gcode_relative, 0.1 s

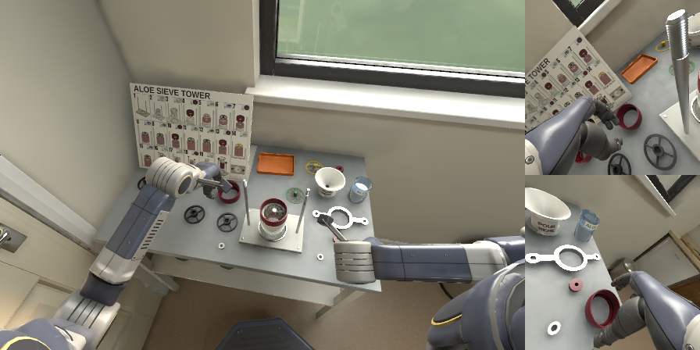R 292 -278 53, 0 0 -100, 42 -91 0, 92, tips 15 -6 125, 24 101 125, 7 100 125, -10 40 66, -21 39 59. L 513 101 110, 1 -1 -100, -96 30 -1, 20, tips 15 -29 124, 24 -64 125, 6 -64 125, -10 -40 66, -21 -39 60. Base. Head -5 52. Camera 108 -7 683, 62 -5 -78, -9 -100 0

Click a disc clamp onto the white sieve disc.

T1 G91 G1 X0.0 Y0.0 Z0.0 A0.0 B0.0 C0.0 S91.7
T2 G91 G1 X-3.3 Y16.5 Z-14.2 A-0.1 B0.2 C0.8 S19.5
